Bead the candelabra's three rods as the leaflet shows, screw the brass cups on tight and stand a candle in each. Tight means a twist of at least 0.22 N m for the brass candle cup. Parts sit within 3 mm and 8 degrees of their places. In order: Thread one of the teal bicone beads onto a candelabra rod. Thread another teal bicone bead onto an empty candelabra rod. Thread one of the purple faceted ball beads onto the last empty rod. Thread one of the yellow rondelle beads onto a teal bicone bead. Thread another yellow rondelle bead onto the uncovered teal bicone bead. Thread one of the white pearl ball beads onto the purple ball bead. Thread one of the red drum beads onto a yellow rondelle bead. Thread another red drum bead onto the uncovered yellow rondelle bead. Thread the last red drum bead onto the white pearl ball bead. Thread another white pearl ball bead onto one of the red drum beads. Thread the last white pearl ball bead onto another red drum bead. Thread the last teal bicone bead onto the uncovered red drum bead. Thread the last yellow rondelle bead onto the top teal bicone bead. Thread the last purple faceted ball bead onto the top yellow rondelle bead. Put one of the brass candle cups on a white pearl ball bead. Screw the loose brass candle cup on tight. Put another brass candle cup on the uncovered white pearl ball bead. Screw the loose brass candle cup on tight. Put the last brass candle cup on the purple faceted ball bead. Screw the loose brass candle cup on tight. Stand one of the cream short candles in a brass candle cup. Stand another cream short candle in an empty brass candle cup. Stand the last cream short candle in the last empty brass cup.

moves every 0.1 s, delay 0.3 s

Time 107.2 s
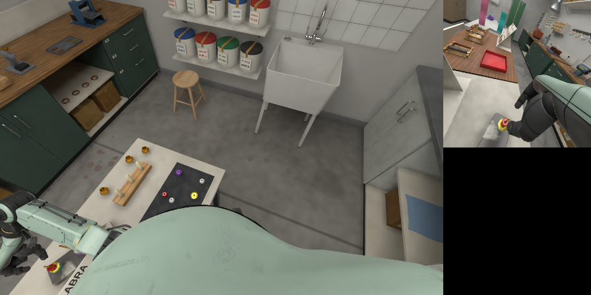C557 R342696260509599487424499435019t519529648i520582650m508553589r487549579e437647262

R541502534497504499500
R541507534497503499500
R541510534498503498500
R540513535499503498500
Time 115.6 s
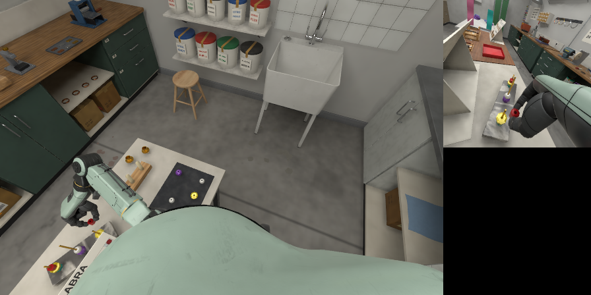C557 R371705296513597478415500447007t520538648i521575650m508553580r487550571e454653275

R500508485
R500510492
R500509498
R500507501
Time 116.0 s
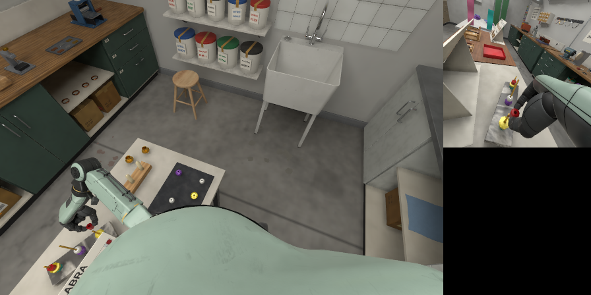C557 R371706290513597478415500447007t520538648i521575650m508553580r487550571e456656271

R500507501
R500509500
R500513499
R500518500
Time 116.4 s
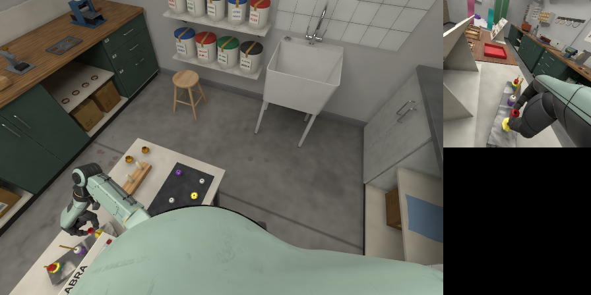C557 R371710289513597478415500447007t520538648i521575650m508553580r487550571e456656271

R500521500
R500517500
R501511500500500500500t500503500i500497500
Rt500501500i500499500
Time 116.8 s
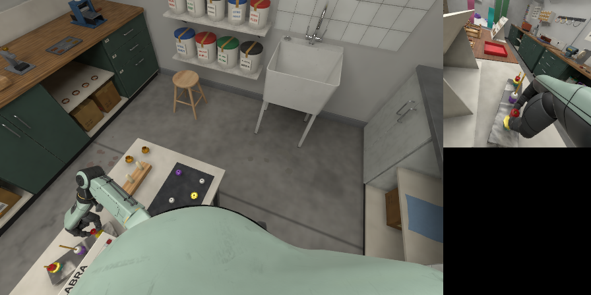C557 R371717289514597478415500447008t520538648i521575650m508553580r487550571e455655271

R500501500t500499500i500500499
Ri500501500
Rt500499500i500501500
Rt500499500i500502500
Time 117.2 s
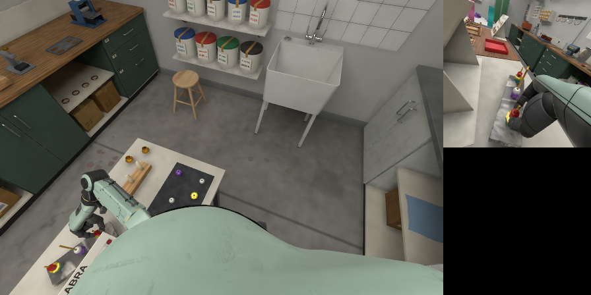C557 R371721289514596478415500447008t520537648i521576650m508553580r487550571e455655271

Rt500498500
Rm500500501
Rt500498500i499502500m500499504r500499504
Rt500498500m500499506r500499506
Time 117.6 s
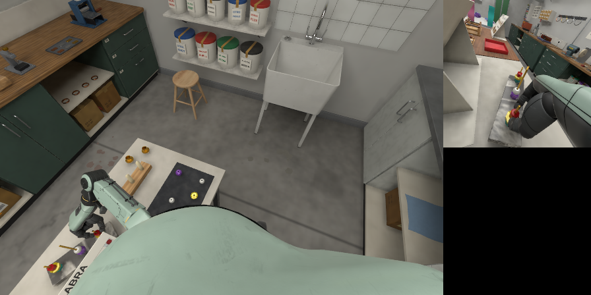C557 R371721289514597478415500447010t520536648i521577650m508553580r487550571e455655271

Rm499500506r500499506
Rm499499504r500500504
Rm500500503r500500503
R500498500m500500502
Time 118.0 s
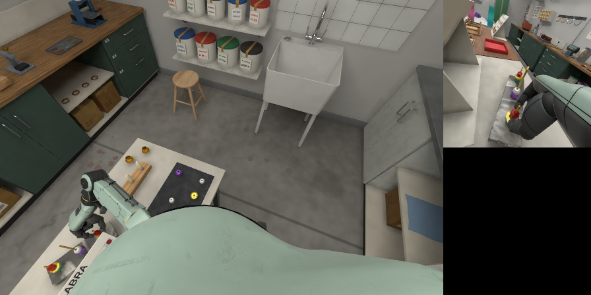C557 R371721289514597478415500447014t519533648i520580650m508552585r487549576e455655271

R500492500m500501502
R500484500t500497500i500503500
R501476500t500496500
R501470500
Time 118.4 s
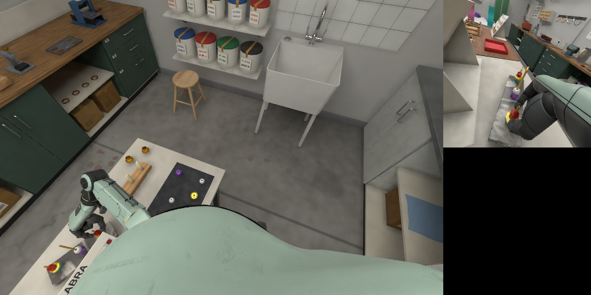C557 R371720289514597478415500447014t519533648i520580650m508552589r487549579e455655271

R503471502500501500500
R508477504499503500500
R518486508499505500500
R528494511499507501500
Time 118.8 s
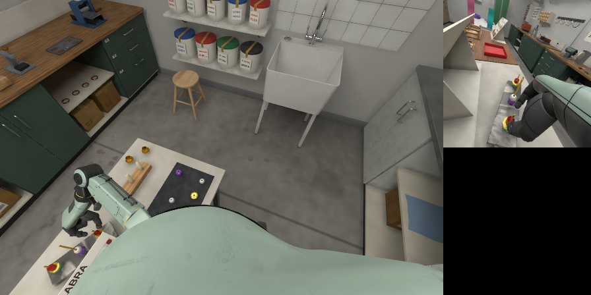C557 R371709289513597478415500447019t519529648i520583650m508553590r487549580e456656271

R537502515499508501500
R544508518499508500500
R547513519499509500500
R548516518499509500500
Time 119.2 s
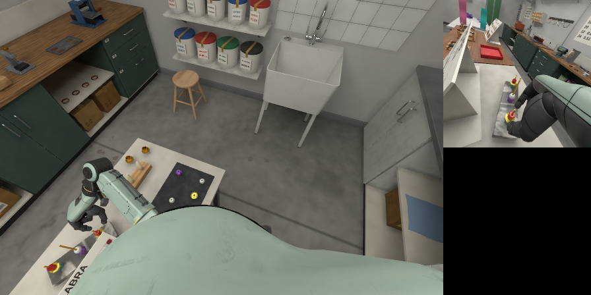C557 R381704293509597477410498455019t519529648i520583650m508553590r487549580e463659269

R548518517500508500500
R548518517500507499500
R548519517500507498500
R547519516500507498500
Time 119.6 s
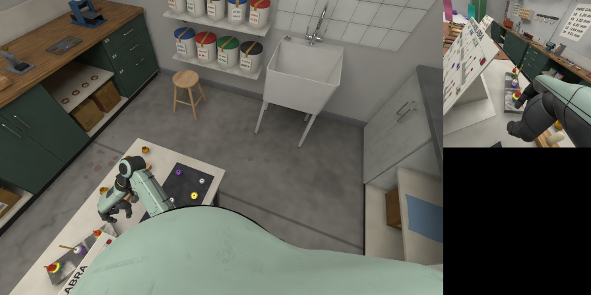C557 R401709301505596474405496468020t519529648i520583650m508553590r487549580e477665264

R543518514501507498500
R537516512501506498500
R530514509501505498500
R523512506500504498500
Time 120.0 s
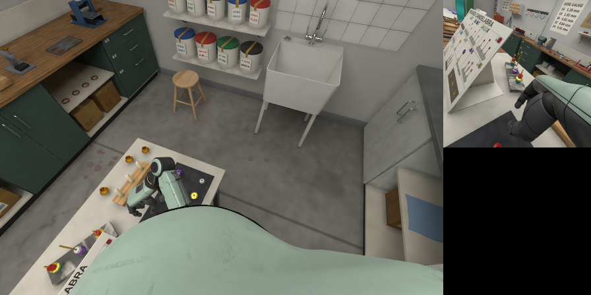C557 R422717308502596473402497479020t519529648i520583650m508553590r487549580e487667258

R515510504500503498500
R508507502
R503504501
hold
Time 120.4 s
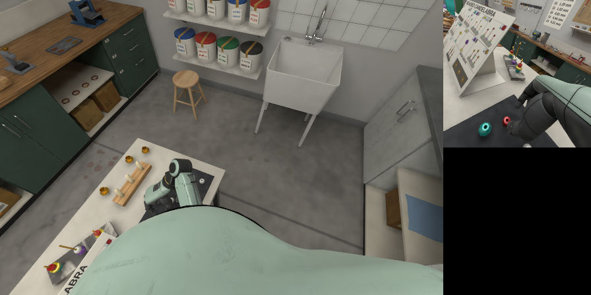C557 R434723312502596474401498487020t519529648i520583650m508553590r487549580e491668255

hold
hold
hold
R497503497
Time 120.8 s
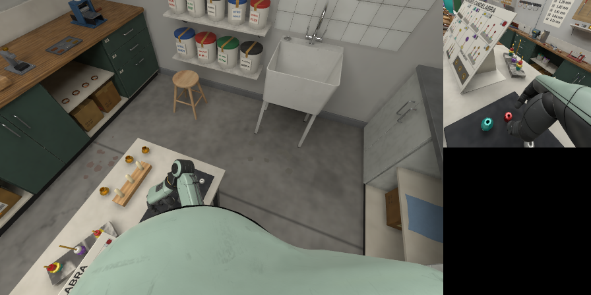C557 R435725312503597474401500488020t519529648i520583650m508553590r487549580e492668255

R494508494
R494515494
R496520495
R498520497
R499517499
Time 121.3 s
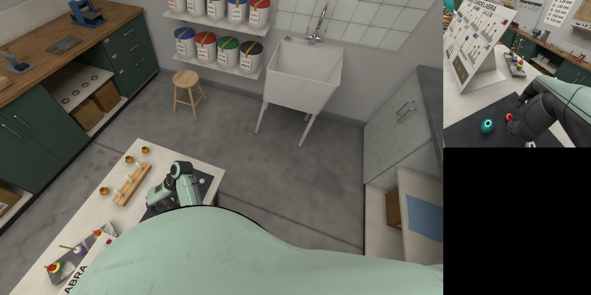C557 R434727310503597474401500488020t519529648i520583650m508553590r487549580e492668254

R500512500
R500507500
R500503500
hold
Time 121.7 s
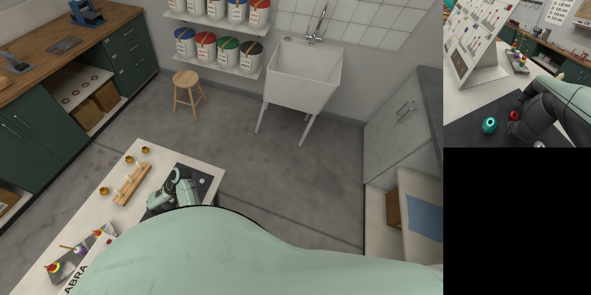C557 R433735309503596474401500487020t519529648i520583650m508553590r487549580e492668254

hold
Rt500501500i499499500
Rt500504500i500496500
hold
Rt500504500i500496500
Rt500503500i500496500
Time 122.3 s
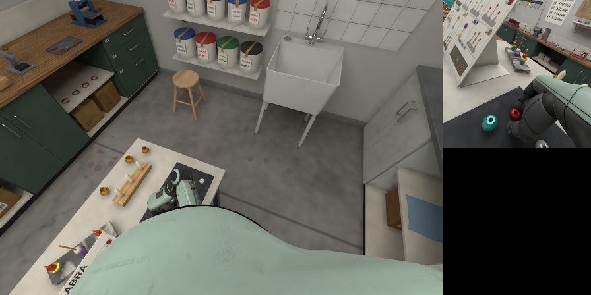C557 R433737309503597474401500488019t519529648i520583650m508553590r487549580e491668254

Ri500496500
Rt500503500i501496500
Rt500503500i501495500
Rt500503500
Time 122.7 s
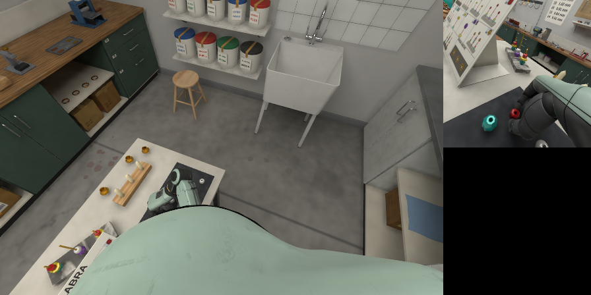C557 R433737309503597474401500488012t519534648i520578650m508553590r487549580e492668254

Rt500501500i500498499
Rt500504499i500496498m500500497r500500497
Rm500499496r500500496
Rt501505499i501496499m500500496
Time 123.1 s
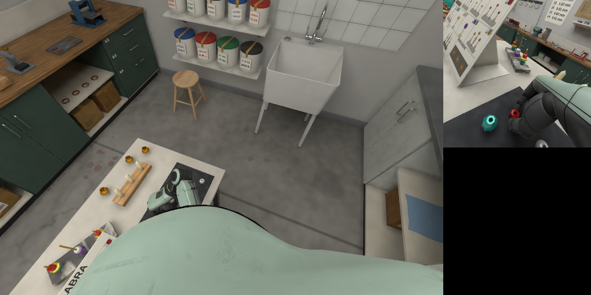C557 R433737309503597474401500488008t520536648i521574650m508553590r487549580e492668254

Rm500500496r500500497
Rm500500496r500500497
Rm500500496r500501497
hold
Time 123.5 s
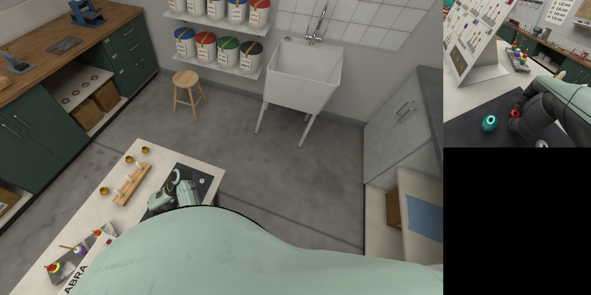C557 R433737309503597474401500488008t519536648i521574650m508552586r487549576e491668254

R500499500
R500493500m500500499r500501499
R499486500
R495480498500499500500
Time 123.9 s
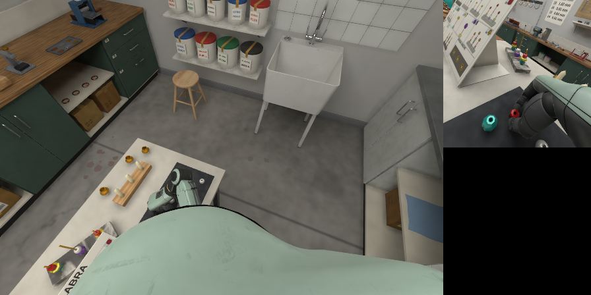C557 R433737309503597474401500488008t520536648i522574650m508553581r487550573e491668254

R489476496500497499500
R479474492500494499500
R469473489500492500500
R463473487499491501500
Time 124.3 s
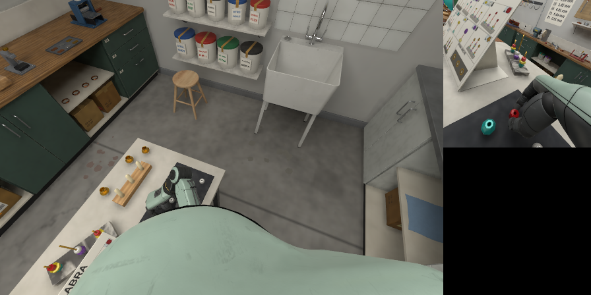C557 R431730309503597474401500486008t520536648i522574650m508553580r487550572e491668253

R461473486499491501500
R459474485499492500500
R458476485499492500500
R457478485499492501500
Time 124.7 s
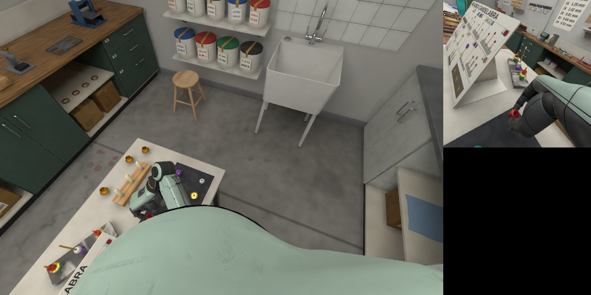C557 R417718304507597475403500474008t520536648i522574650m508553580r487550572e486667258

R457479484499492501500
R457479484500492501500
R456479484500492501500
R456481484499492500500
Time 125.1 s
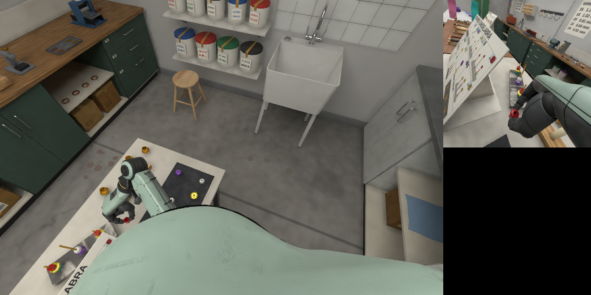C557 R401708298510597476407501464008t520536648i522574650m508553580r487550572e478665263

R456482484499492500500
R456482484500492501500
R458483485500492501500
R462486486500492501500
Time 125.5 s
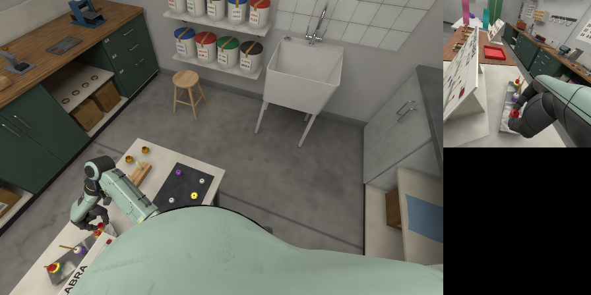C557 R382699291513596477412501452008t520536648i522574650m508553580r487550572e463660268

R467489488500493501500
R473492490500494501500
R479495493500494501500
R486499496500496501500
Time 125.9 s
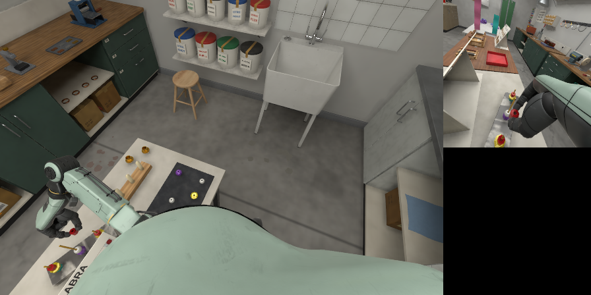C557 R363692284516596479420501441008t520536648i522574650m508553580r487550572e447651272

R493501497500498501500
R498501499
hold
hold
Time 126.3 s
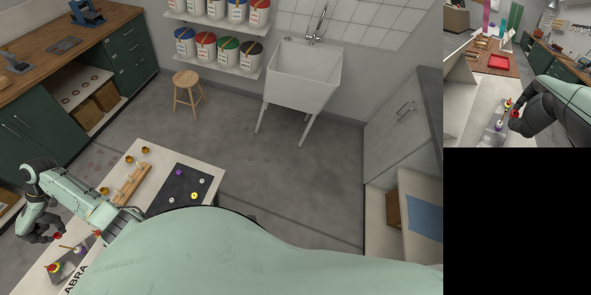C557 R354690280518596481425501434008t520536648i522574650m508553580r487550572e438643274

R500500500
hold
hold
hold
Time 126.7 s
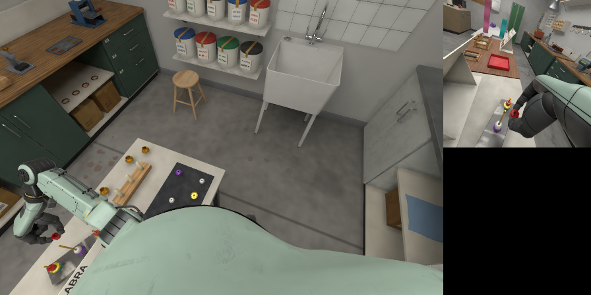C557 R353690280517597481425500433008t520536648i522574650m508553580r487550572e437643274

R502500493
R503502486
R504506484
R503508486
R501509492
R500508498
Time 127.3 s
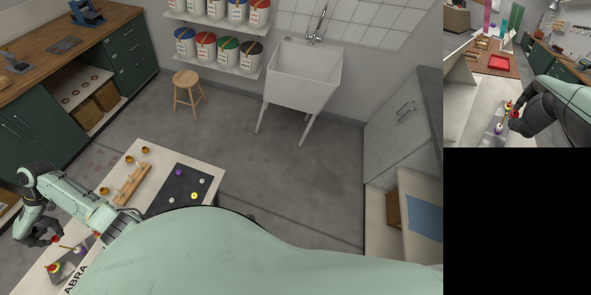C557 R353691277517597481425500433008t520536648i522574650m508553580r487550572e438645272

R500507501
R501507501
R501507500
R500509500
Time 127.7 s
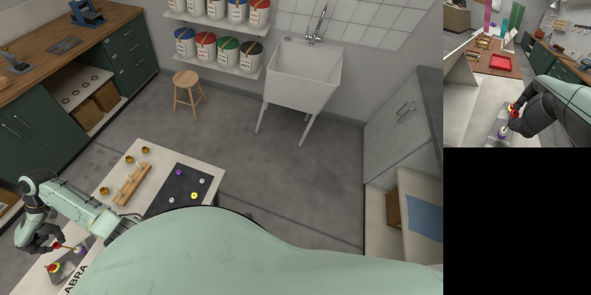C557 R354695273517597481425500433008t520536648i522574650m508553580r487550572e440647270

R500516500
R500523500
R500529500
R500531500
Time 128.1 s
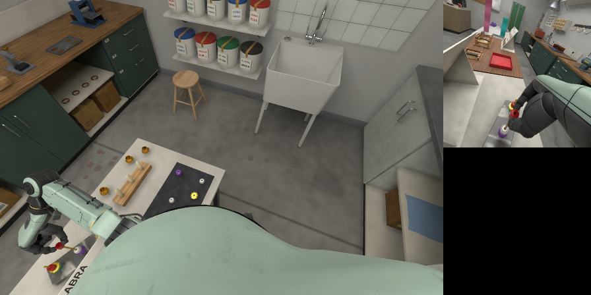C557 R354698273518597481426500433008t520536648i522574650m508553580r487550572e440647270

R500528500
R500523500
R501516500
R501510500t501504499i500497499
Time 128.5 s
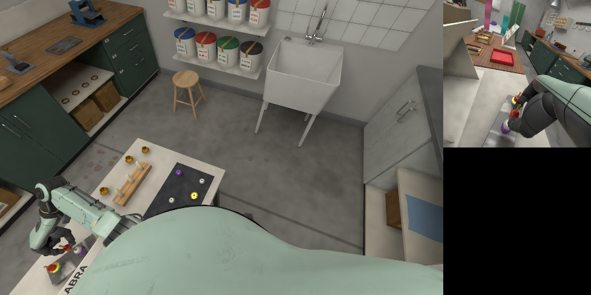C557 R354710273518596480426500433008t520536648i522574650m508553580r487550572e439646270

Rt500501500i500499500
Rt500499500i500501500
hold
R500500500t500499500i500501500
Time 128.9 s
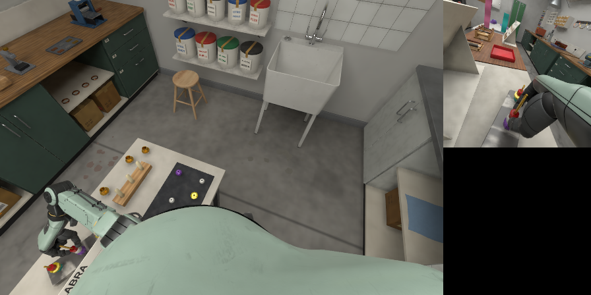C557 R354718273518596480426500433008t520536648i522574650m508553580r487550572e438645270

Rt500499500i500501500
Rt500497500i500503500
hold
Ri499503500m500500503r500499504
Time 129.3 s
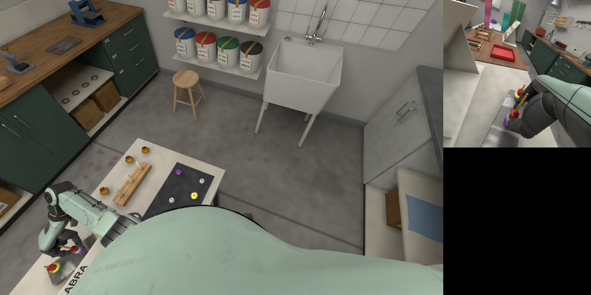C557 R354718273517597481426500433010t520535649i522575650m508553580r487550572e438645270

Rr500498506
Rr500499506
Ri499501500m500500503r500499504
hold
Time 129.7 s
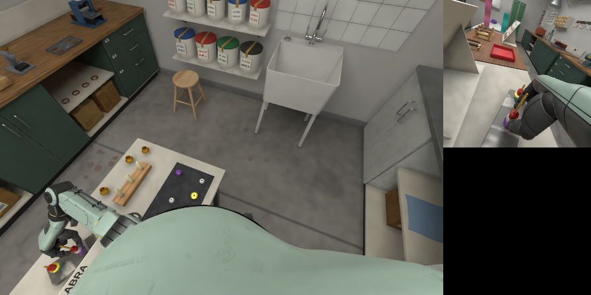C557 R354718273517597481426500433014t520532649i521578650m508553581r487550573e438645270

Rm500500503
Rm500500503
R500499500
R500492500m500500503
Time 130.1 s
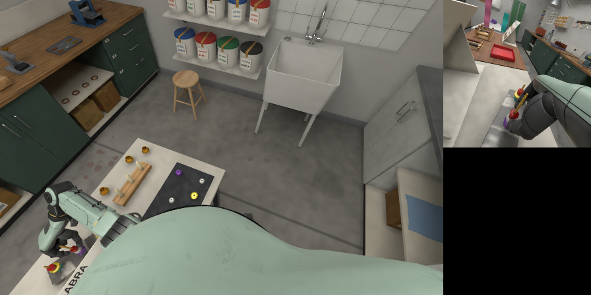C557 R354718273517597481426500433015t520532649i520580650m508552585r487548579e438645270

R500484500
R501476500
R501469500t500498500i500502500
R500463500t500495500i500505500
R500460500i499504500
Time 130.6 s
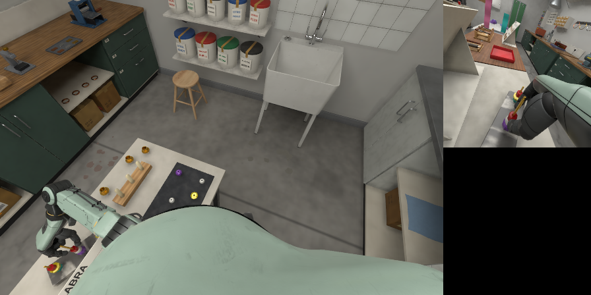C557 R354715273517597481425500433015t520532649i520580650m508552589r487548579e439646270

R501464501
R503471503499502499500
R511479509499506500500
R519487515499509500500
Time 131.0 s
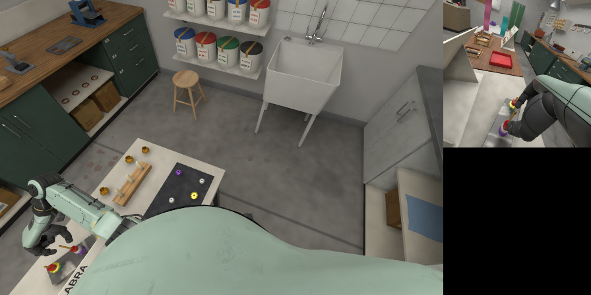C557 R354699273517597481425500433021t519528649i520584650m508552589r487548579e441647269

R529496522499511500500
R536504527499512500500
R540510528499512500500
R541514529500511499500
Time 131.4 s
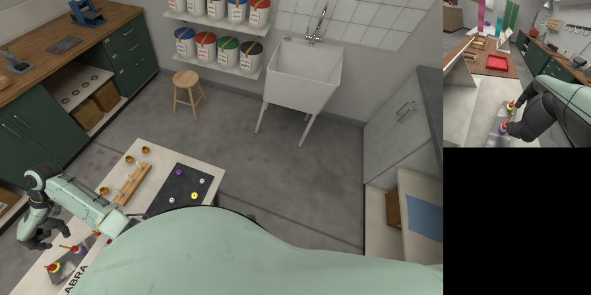C557 R360689278514597479419499442022t519527649i520585650m508552589r487548579e449652270

R541516529500511499500
R540517528500510500500
R540519527500510500500
R541519526500510499500
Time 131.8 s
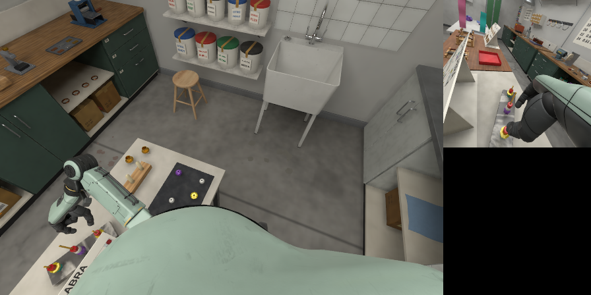C557 R378693291509597476409498458022t519527649i520585650m508552589r487548579e464660269

R541519526500510499500
R540519526501509499500
R540520526501509499500
R541520525500509499500
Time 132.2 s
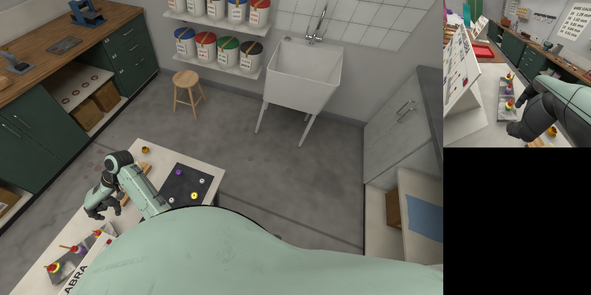C557 R396701303505596474404498473022t519527649i520585650m508552589r487548579e476664266

R541520525500509499500
R541520525501509499500
R541520524501509499500
R540520522501509498500
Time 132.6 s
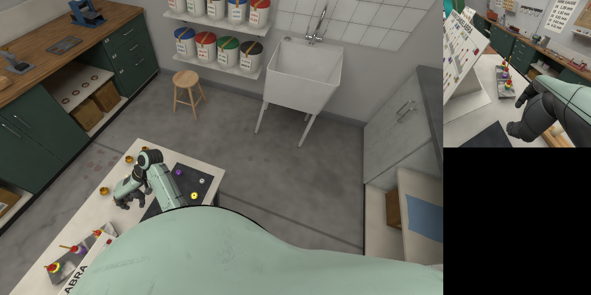C557 R412709313502596473401498486022t519527649i520585650m508552589r487548579e483666264

R535518520501509498500
R531515518500508499500
R526512515500507499500
R520509511501506498500
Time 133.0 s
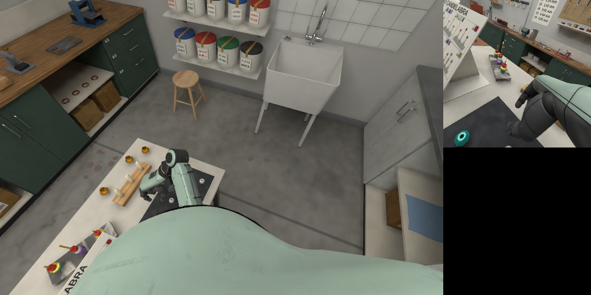C557 R430718323499596474400499500022t519527649i520585650m508552589r487548579e489667262

R513507507501504498500
R507504504501503499500
R503502502
R501500500500500500500
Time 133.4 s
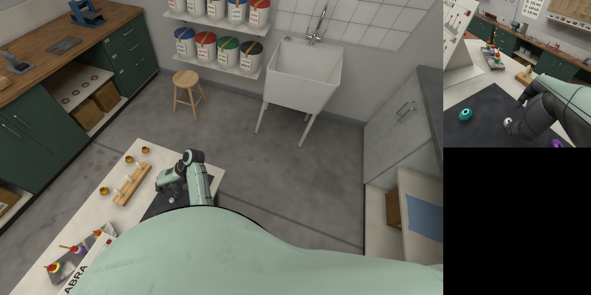C557 R442724330496596474401500512022t519527649i520585650m508552589r487548579e492667262

R500500500
hold
hold
hold
